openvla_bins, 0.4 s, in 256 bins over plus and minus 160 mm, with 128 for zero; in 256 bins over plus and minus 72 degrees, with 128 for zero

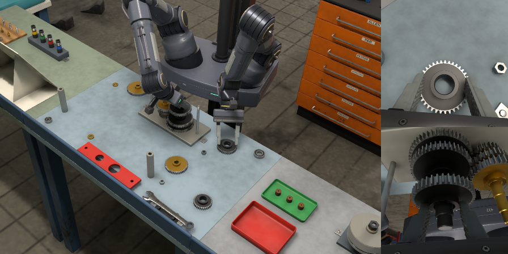R -40 -90 1755, 38 27 89, -76 -46 46, 41. L 140 55 1742, -3 100 8, -100 -3 -2, 55. Base. Camera 1246, 3 -73 -68

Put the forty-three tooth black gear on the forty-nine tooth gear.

128 143 142 128 128 128 73 128 128 128 128 128 128 128 128 128 128
